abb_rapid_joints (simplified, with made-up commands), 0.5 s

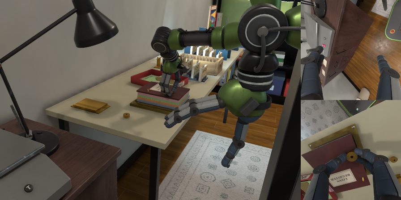R joints 24 -15 96 -38 -93 -74, 289 -368 892, 0 0 -100, 62 78 0, 17, tips 0 -17 145, 12 16 146, -12 18 146. L joints -14 -49 136 1 -91 14, 233 219 1014, 59 -1 -81, -81 0 -59, 126, tips 0 75 145, 12 -74 147, -12 -74 147. Torso joints 826. Base. Camera 306 674 1286, 6 -92 -39, -100 -8 3
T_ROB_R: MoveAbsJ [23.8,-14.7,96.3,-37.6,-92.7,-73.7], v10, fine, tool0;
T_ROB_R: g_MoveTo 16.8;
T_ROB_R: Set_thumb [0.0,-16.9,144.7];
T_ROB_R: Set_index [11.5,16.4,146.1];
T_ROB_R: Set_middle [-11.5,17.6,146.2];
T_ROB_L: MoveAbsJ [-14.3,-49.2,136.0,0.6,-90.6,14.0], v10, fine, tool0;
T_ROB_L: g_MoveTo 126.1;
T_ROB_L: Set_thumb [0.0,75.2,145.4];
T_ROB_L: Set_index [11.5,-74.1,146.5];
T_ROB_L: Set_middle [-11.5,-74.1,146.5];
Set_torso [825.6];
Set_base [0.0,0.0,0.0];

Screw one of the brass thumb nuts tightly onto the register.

T_ROB_R: MoveAbsJ [24.1,-13.7,95.4,-36.8,-96.1,-70.5], v10, fine, tool0;
T_ROB_R: g_MoveTo 25.5;
T_ROB_R: Set_thumb [0.0,-22.3,144.9];
T_ROB_R: Set_index [11.5,21.1,146.2];
T_ROB_R: Set_middle [-11.5,22.5,146.4];
T_ROB_L: MoveAbsJ [-14.1,-49.3,136.0,0.6,-90.5,13.9], v10, fine, tool0;
Set_base [-0.2,-0.1,0.0];
